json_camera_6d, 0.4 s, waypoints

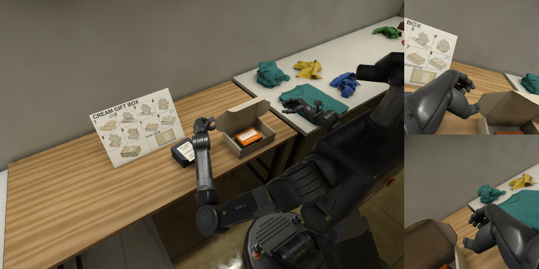R 442 -145 1179, -84 10 54, 24 -81 53, 36, tips 15 21 124, 21 73 125, 4 72 125, -13 73 122, -27 75 109. L 41 -53 1108, 58 -10 81, 71 54 -45, 36, tips 15 -21 124, 21 -73 125, 4 -72 125, -13 -73 122, -27 -75 109. Base. Camera 943, -4 -69 -72
{"right": {"position": [0.442, -0.145, 1.179], "rotation": [-0.492, -0.575, -0.654, 0.240, -0.812, 0.533], "gripper": 0.036, "thumb": [0.015, 0.021, 0.124], "index": [0.021, 0.073, 0.125], "middle": [0.004, 0.072, 0.125], "ring": [-0.013, 0.073, 0.122], "little": [-0.027, 0.075, 0.109]}, "left": {"position": [0.041, -0.053, 1.108], "rotation": [0.390, -0.836, -0.386, 0.713, 0.539, -0.448], "gripper": 0.036, "thumb": [0.015, -0.021, 0.124], "index": [0.021, -0.073, 0.125], "middle": [0.004, -0.072, 0.125], "ring": [-0.013, -0.073, 0.122], "little": [-0.027, -0.075, 0.109]}, "base": [0.000, 0.000, 0.000]}

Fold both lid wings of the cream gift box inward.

{"right": {"position": [0.389, -0.159, 1.190], "rotation": [-0.377, -0.719, -0.584, 0.443, -0.694, 0.568], "gripper": 0.037, "thumb": [0.015, 0.021, 0.124], "index": [0.021, 0.073, 0.125], "middle": [0.004, 0.073, 0.125], "ring": [-0.013, 0.073, 0.122], "little": [-0.027, 0.075, 0.109]}, "left": {"position": [0.047, -0.055, 1.111], "rotation": [0.391, -0.836, -0.385, 0.714, 0.539, -0.447], "gripper": 0.037, "thumb": [0.015, -0.021, 0.124], "index": [0.021, -0.073, 0.125], "middle": [0.004, -0.073, 0.125], "ring": [-0.013, -0.073, 0.122], "little": [-0.027, -0.075, 0.109]}, "base": [0.000, 0.000, 0.000]}
